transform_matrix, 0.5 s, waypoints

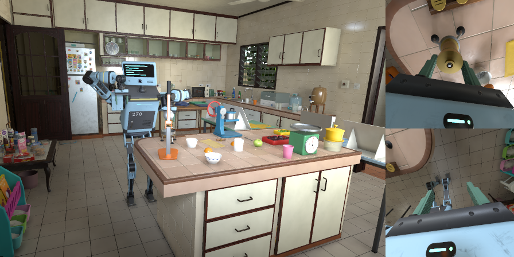R 339 -236 322, 0 1 -100, 0 -100 -1, 79. L 561 131 189, 0 1 -100, 49 87 0, 59. Base. Camera 2629 -630 603, -88 42 -21, 42 91 3
right matrix: 1.000 0.000 0.000 0.339 0.000 -1.000 0.011 -0.236 0.000 -0.011 -1.000 0.322; gripper: 0.079
left matrix: -0.870 0.493 -0.002 0.561 0.493 0.870 0.006 0.131 0.005 0.005 -1.000 0.189; gripper: 0.059
base: 0.000 0.000 0.000

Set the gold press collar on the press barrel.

left matrix: -0.870 0.493 -0.002 0.560 0.493 0.870 0.007 0.132 0.005 0.005 -1.000 0.165; gripper: 0.051
